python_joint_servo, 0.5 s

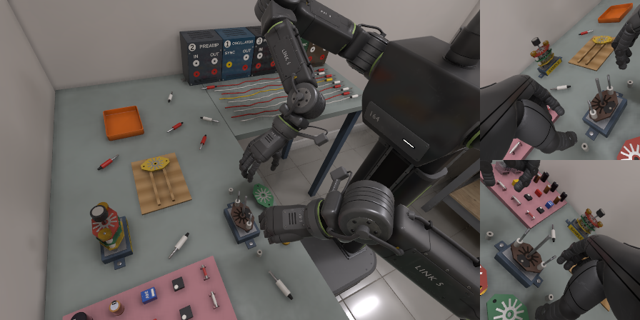R joints 114 30 -119 122 60 -64 97, 484 -52 146, 0 0 -100, 99 10 0, 61, tips 13 2 105, 18 76 105, 3 76 105, -11 77 102, -23 78 91. L joints 65 44 -59 107 70 -68 36, 533 91 161, -13 -25 -96, -90 44 1, 15, tips 12 -20 105, 12 -59 105, 5 -37 62, -8 -34 56, -18 -33 50. Torso joints 696. Base. Camera 741 267 619, -35 -58 -73, -90 42 9
right.servo_j([1.998, 0.515, -2.074, 2.122, 1.042, -1.115, 1.688])
right.gripper.move(0.061)
right.move_thumb(0.013, 0.002, 0.105)
right.move_index(0.018, 0.076, 0.105)
right.move_middle(0.003, 0.076, 0.105)
right.move_ring(-0.011, 0.077, 0.102)
right.move_little(-0.023, 0.078, 0.091)
left.servo_j([1.134, 0.768, -1.025, 1.875, 1.214, -1.194, 0.636])
left.gripper.move(0.015)
left.move_thumb(0.012, -0.020, 0.105)
left.move_index(0.012, -0.059, 0.105)
left.move_middle(0.005, -0.037, 0.062)
left.move_ring(-0.008, -0.034, 0.056)
left.move_little(-0.018, -0.033, 0.050)
torso.move(0.696)
base.move(0.000, 0.000, 0.000)

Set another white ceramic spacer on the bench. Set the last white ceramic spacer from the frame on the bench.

right.servo_j([1.971, 0.523, -2.079, 1.848, 1.233, -0.776, 1.121])
left.servo_j([1.144, 0.656, -1.048, 1.794, 1.161, -1.179, 0.669])
left.move_thumb(0.013, -0.020, 0.105)
left.move_index(0.012, -0.058, 0.105)
left.move_middle(0.005, -0.036, 0.062)
left.move_ring(-0.008, -0.034, 0.055)
left.move_little(-0.018, -0.033, 0.051)
